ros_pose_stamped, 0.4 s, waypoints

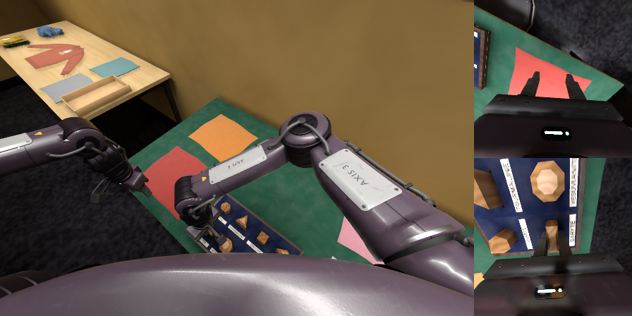R 273 109 849, 0 0 -100, -78 63 0, 19. L 380 350 942, 0 0 -100, 30 95 0, 53. Base. Head 0 54. Camera 128 4 1506, 58 0 -82, 0 -100 0
right_pose: {position: {x: 0.2726, y: 0.1094, z: 0.8493}, orientation: {x: 0.433, y: -0.902, z: 0.001, w: 0.000}}
right_gripper: {position: 0.0189}
left_pose: {position: {x: 0.3797, y: 0.3498, z: 0.9423}, orientation: {x: -0.151, y: -0.989, z: 0.000, w: 0.002}}
left_gripper: {position: 0.0526}
base: {forward: 0.0000, left: 0.0000, turn_left: 0.000}
head: {pan: 0.001, tilt: 0.951}

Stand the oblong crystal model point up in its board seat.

right_pose: {position: {x: 0.2726, y: 0.1093, z: 0.8423}, orientation: {x: 0.433, y: -0.902, z: 0.001, w: 0.002}}
right_gripper: {position: 0.0131}
left_pose: {position: {x: 0.3796, y: 0.3496, z: 0.9424}, orientation: {x: -0.151, y: -0.989, z: 0.000, w: 0.002}}
base: {forward: 0.0000, left: 0.0002, turn_left: 0.000}
head: {pan: -0.001, tilt: 0.950}
